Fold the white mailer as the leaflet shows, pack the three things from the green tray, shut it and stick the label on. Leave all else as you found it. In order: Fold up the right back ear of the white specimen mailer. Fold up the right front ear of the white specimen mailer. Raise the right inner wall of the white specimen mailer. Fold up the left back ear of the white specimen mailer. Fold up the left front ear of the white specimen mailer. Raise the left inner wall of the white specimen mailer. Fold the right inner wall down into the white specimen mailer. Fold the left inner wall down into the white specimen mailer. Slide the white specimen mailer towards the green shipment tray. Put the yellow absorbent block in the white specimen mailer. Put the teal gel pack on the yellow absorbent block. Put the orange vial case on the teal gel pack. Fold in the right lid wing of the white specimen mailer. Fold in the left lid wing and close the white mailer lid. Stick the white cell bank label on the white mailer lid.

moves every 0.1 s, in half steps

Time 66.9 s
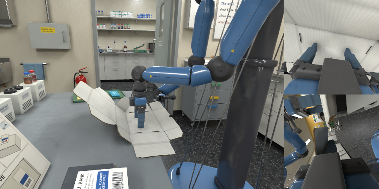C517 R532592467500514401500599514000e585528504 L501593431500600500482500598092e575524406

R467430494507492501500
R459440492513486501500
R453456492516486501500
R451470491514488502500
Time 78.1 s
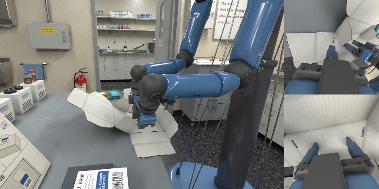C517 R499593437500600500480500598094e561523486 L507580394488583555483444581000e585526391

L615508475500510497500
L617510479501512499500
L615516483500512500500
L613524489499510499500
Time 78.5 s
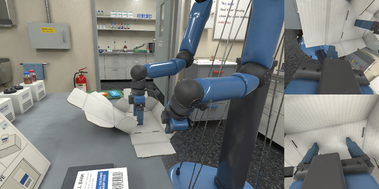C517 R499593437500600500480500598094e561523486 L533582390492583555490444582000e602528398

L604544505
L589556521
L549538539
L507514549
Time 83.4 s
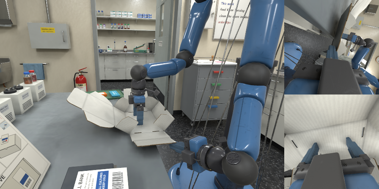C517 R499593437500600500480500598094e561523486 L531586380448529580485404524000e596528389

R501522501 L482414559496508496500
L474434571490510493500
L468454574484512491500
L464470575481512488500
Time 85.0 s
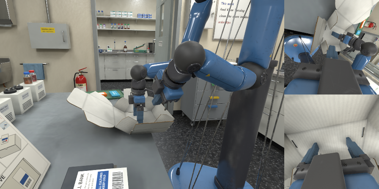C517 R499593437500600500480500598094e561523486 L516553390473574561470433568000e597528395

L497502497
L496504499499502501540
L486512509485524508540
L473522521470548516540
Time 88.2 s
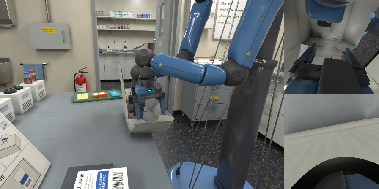C517 R499593437500600500480500598094e561523486 L513574407512599502597487520094e584527399

L482514499499500507460
L477518501497500516460
L477524501497500521500
L484526499498500517500
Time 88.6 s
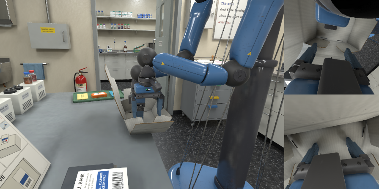C517 R499593437500600500480500598094e561523486 L509574407501600500598499519093e586527399

L493528499499500513500
L499528499
L503528500499498504500
L504526498500498503460
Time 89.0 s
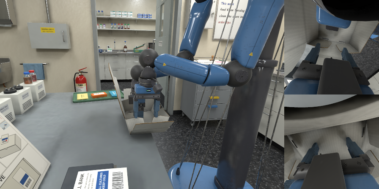C517 R499593437500600500480500598094e561523486 L508575407497600499598503519066e587527399

L501522499500498503470
hold
hold
hold
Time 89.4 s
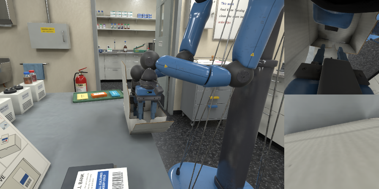C517 R499593437500600500480500598094e561523486 L508576407496600499598504520043e589527399

R501482501494502497462
R501440501489504498500
R497400500483506501500
R498386509480508498500 L499508499
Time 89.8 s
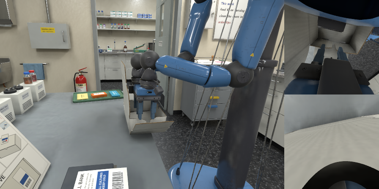C517 R499578438500600490483510598077e564525489 L508576407496600499598504520043e589528399

R495396536476510497500
R490418564467512497500
R487446591463512496500
R485468605462512498500
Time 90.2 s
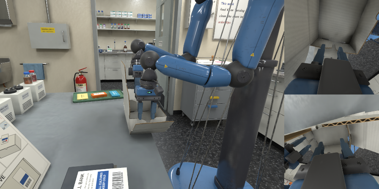C517 R497562453500594466492534594056e569527498 L508576407496600499598504520043e589527399

R485476611462514498500
R484476613460514496500
R484478610462512498500
R484484610462512498500
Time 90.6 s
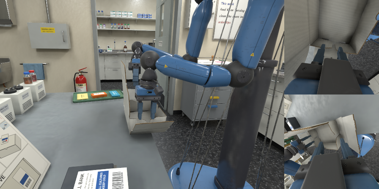C517 R494557478497579439502561579056e573528505 L508576407496600499598504520043e589527399

R484504607462508498500
R484530601460502499500
R486554584462498500500
R490572567466494502500
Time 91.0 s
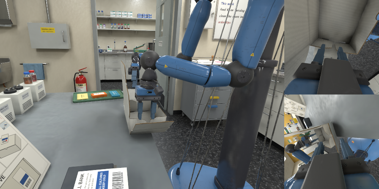C517 R491565498497557418503582557056e566526512 L508576407496600499598504520043e589527399

R497588536475492501500
R504598504484490499500
R511572467493488499500
R514526434500484500500
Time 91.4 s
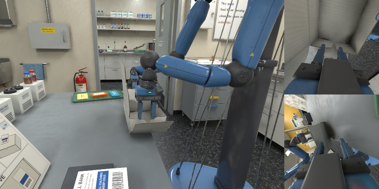C517 R492581496504547412498588547056e557523518 L508576407496600499598504520043e589527399

R512492424517480502500
R511470432534480504500
R513466436537484504500
R511474434529488504500
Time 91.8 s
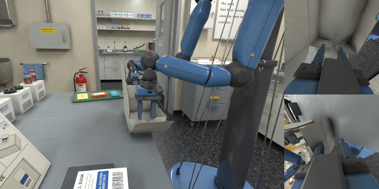C517 R495575481514566426488575565056e563526509 L508576407496600499598504520043e589527399

R511482434517494502500
R511488434506498500500
R511496434501500501500
R511502434503500503500
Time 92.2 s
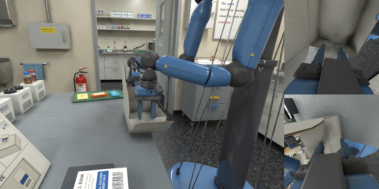C517 R498573467514571431486571569055e569527505 L508576407496600499598504520043e589527399

R504510445510500509500
R495522458522502520500
R487530472528504528500
R485530484531504531500
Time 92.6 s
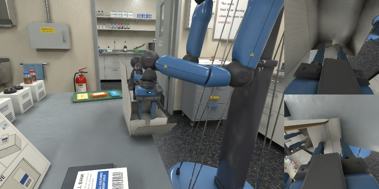C517 R497578459501583444477555580056e574528503 L508577407496600499598504520043e589527399

R483528492531506534500
R481528494530508533500
R481530497530510533500
R482526502530512535500
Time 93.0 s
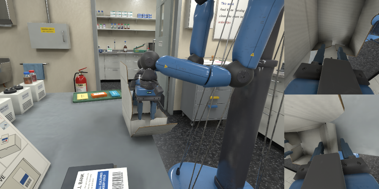C517 R493583457476590464471529591056e582528503 L508577407496600499598504520043e589527399

R482524511530514533500
R482522516530516533500
R482518516530516533500
R482514514527512533500
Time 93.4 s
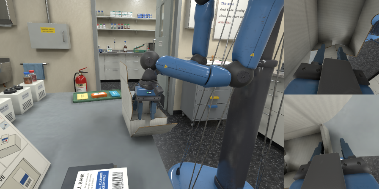C517 R490586460451586487478502598056e588528506 L508577407496600499598505520043e589527399

R486508509518506522500
R493506507509502508500
hold
hold
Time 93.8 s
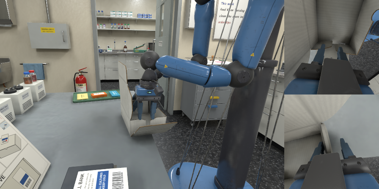C517 R489586460445583492480495598056e588528507 L508577407496600499598504520043e589527399

R501504493496492499460
R502504483491484498460
R501502487494488497460
R500500497
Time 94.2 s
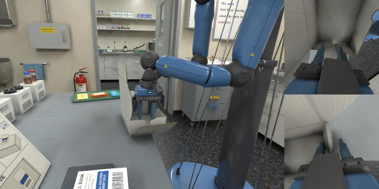C517 R489587458446583485472500596040e589528507 L508577407496600499598504520043e589527399

R499500501499500499460
R499500501500500500467
hold
hold
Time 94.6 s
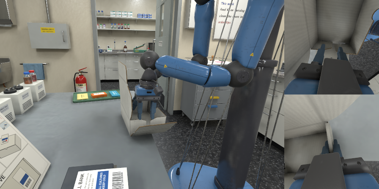C517 R489587458447583483472501596015e589528507 L508577407496600499598504520043e589527399

L501506499501500499500
hold
hold
R500500500503500500510
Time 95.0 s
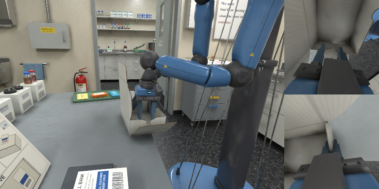C517 R489587458447583483472501596014e589528507 L508577407496600499598504520043e589527399

hold
hold
hold
hold
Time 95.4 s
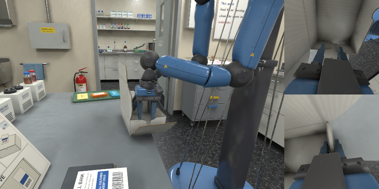C517 R489587458447583484472500596025e589528507 L508577407496600499598504520043e589527399

R499504501
hold
hold
R499502499
hold
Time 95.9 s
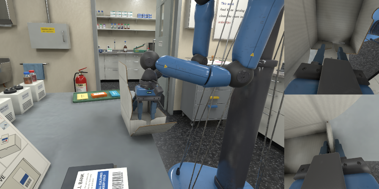C517 R489587458447583484472500596025e589528507 L508577407496600499598504520043e589527399

hold
R500500500500500500475
hold
hold
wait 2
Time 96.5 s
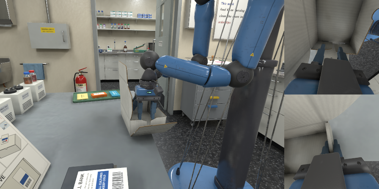C517 R489587458447583483472501596014e589528507 L508577407496600499598504520043e589527399

hold
hold
R499498499
hold
R499498499
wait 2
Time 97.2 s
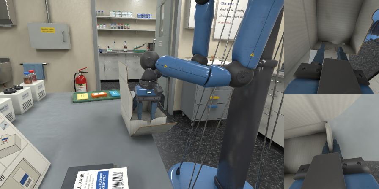C517 R489587458447583484472500596013e589528507 L508577407496600499598504520043e589527399

R500512500500500500506
R500524500
R500538500
R500552500499502499500
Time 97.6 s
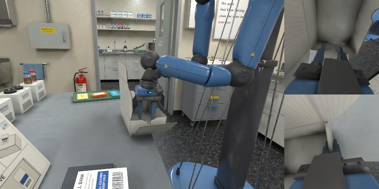C517 R489588458446583484471500596014e588528506 L508576407496600499598504520043e589527399

R501552501 L496508499
hold
hold
R499536501500502500504
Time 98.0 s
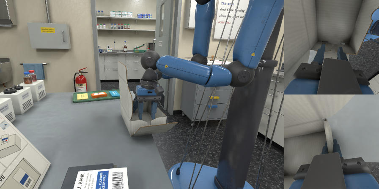C517 R489590458447583484471500596014e588528506 L509577407496600499598504520043e589527399

hold
hold
hold
hold
R499548501
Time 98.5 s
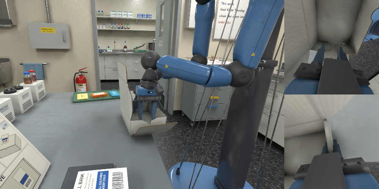C517 R489590458447584484471500596013e588528506 L509577407496600499598504520043e589527399

R499558501
R499560501
R493504499500500500500 L493504499
hold
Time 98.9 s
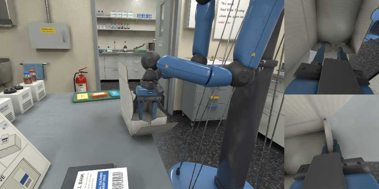C517 R490590458449585484471500596014e587528506 L509577407496600499598504520043e589528399

L493500499500500500500
hold
hold
R500508503 L503474500511476497511
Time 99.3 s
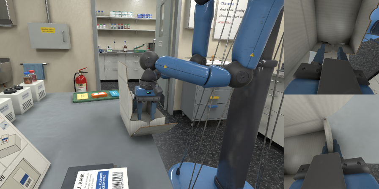C517 R488590457448584484471500596014e587528506 L508577407496600499598504520044e589528399

R499514501 L500448497524450492500
R499516501 L499446489531436487500
L505454480533430484500
L514466470535428486500
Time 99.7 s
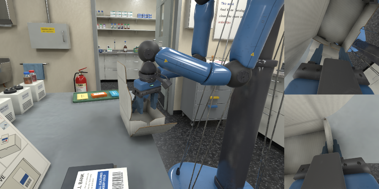C517 R488590457450585484471500596013e586528505 L509566405500598520579487561054e586527397

L519478461535426486500
L519484455536424484500
L516484453536424484500
R500514503 L515484451536424484500
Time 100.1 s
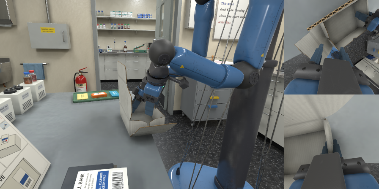C517 R488590457449585484471500596013e586528505 L514561395491589545531460586054e591528394

L515484451535424486500
L515484451535426486500
L515488448538428485500
L517506437541442491500
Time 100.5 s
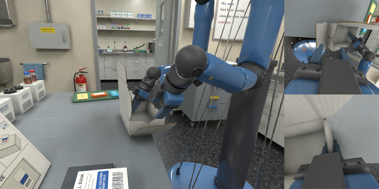C517 R488590457449585484471500596013e586528505 L517557384470576558477436573054e598528395

L522528428543460501500
L524552430539482511500
L521570438533500517500
L514588464525508517500
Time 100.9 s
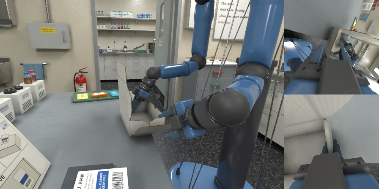C517 R488590457449585484471500596013e586528505 L523567369456553572472415545054e596528390

L506602497516510512500
L493578534507514504500
L480530566500518500500
L475490575485518492500
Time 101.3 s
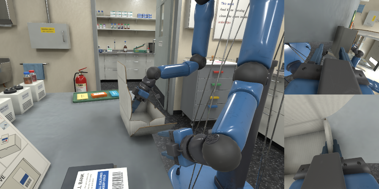C517 R488590457449585485471500596013e586528505 L521582374461544581481410540054e591527385

L478468566470518486500
L479464559462516485500
L479468559465514487500
L476478562478508491500
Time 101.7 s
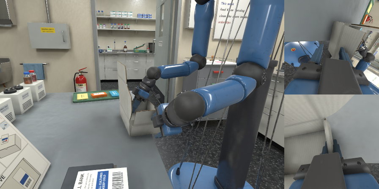C517 R488590457449585484471500596013e586528505 L517575389476567570479426564054e595528393

L476488565
L478494566499500499500
L479498565497500500500
L477508552486500503500
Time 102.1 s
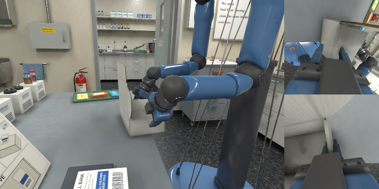C517 R488590457450585484470501595013e586528505 L512573403478571567478430568054e598528396

L475520537472500507500
L474528522464498510500
L476530508458494513500
L479530500457492515500
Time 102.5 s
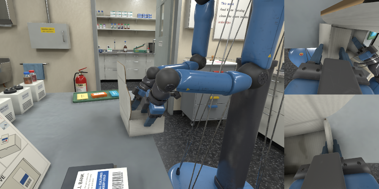C517 R488590457449585485471500596013e586528505 L507578408472584546481448583055e602528398

L481528497457492515500
R501514501499500504500 L481524494458490513500
L484522491460488515500
L487522485460486515500
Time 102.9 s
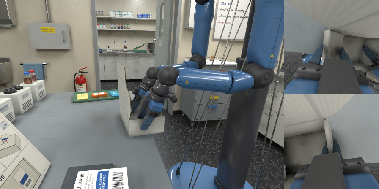C517 R488590457450585485471500596013e586528505 L503583407459590515479475594055e607528398

L491522481458486513500
L492518479458486513500
L490512478461488516500
L494508483474492511500
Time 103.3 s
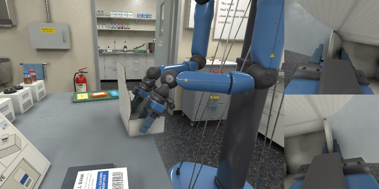C517 R488590457449585485471500596013e586528505 L502587403449585483471501596055e609528396

L497504492489496503500
hold
hold
R501520501499500504510 L490500499504502501460
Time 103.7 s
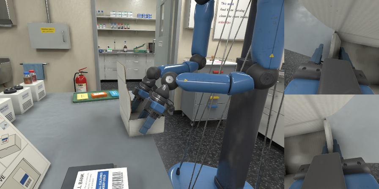C517 R488590457449585485471500596013e586528505 L501587402448583478469505595055e608528396

R501526501499500504504 L483498498509504502460
R501532501 L483498495507502501460
R501538501 L484498497
L489500498500500500460
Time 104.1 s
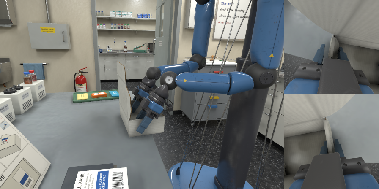C517 R488591457450585485471500596018e586528505 L499586402447583483471500596038e607528397

R500536503 L494502497500500500462
hold
hold
hold
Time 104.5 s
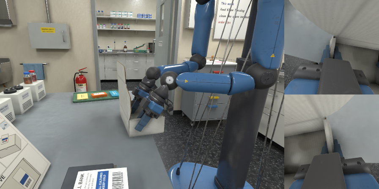C517 R489591457451586485471500596017e585528505 L499586402446583485471498596016e608528397

hold
R499522504499502507493 L496506499494500497509
R499512504
R497510503 L497508500
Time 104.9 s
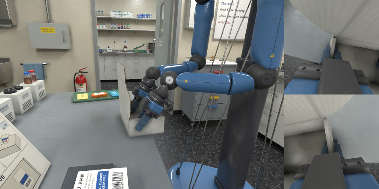C517 R489591457451586485471501596017e586528505 L498586402446583485471498596021e608528397

R497510503 L500508500
hold
R500512503499500504495
hold
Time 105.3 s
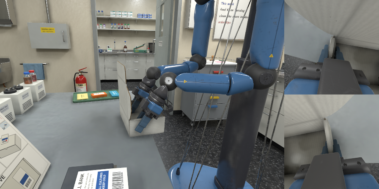C517 R488590457450585485471500596013e586528505 L499587402446583483471500596025e608528397

L500500500
hold
hold
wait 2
L499502501
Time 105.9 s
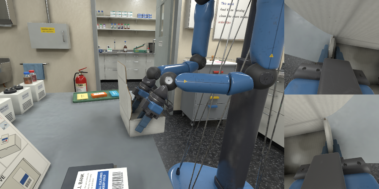C517 R488590457450585484471500596013e586528505 L499587402446583483471501596025e608528397

L500500503
hold
L500502500500500500497
L500502500500500500496
L499500501500500500509
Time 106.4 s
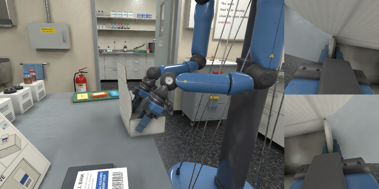C517 R488590457450585484470500596013e586528505 L499587402446583483471500596025e608528397

L499500501
hold
hold
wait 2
L500500500499500499490
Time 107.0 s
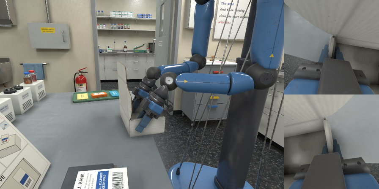C517 R488590457450585484471500596013e586528505 L499587402446583484471500596024e608528396

L500500500499500499490
L497500500500500500490
hold
hold
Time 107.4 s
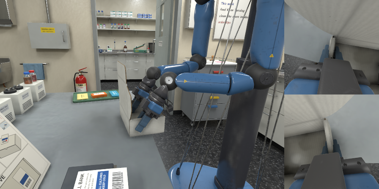C517 R488590457450585484471500596013e586528505 L499586402446583484471499596019e608528397

L500502500499500499491
L499502501496500499491
L500504503496498499492
L500502503496500499492
